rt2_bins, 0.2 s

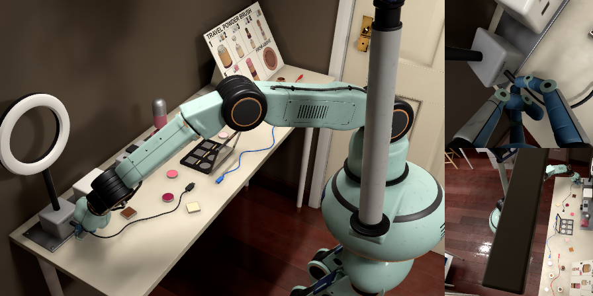R 572 505 175, 58 2 -81, -81 -4 -58, 13, tips 0 28 100, 7 -4 141, -7 -3 140. Base. Camera -202 1034 1084, 42 -68 -60, -85 -53 0

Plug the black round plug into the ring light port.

0 128 128 128 128 128 128 239 128 128 128 137 130 133 119 130 133 128 128 128
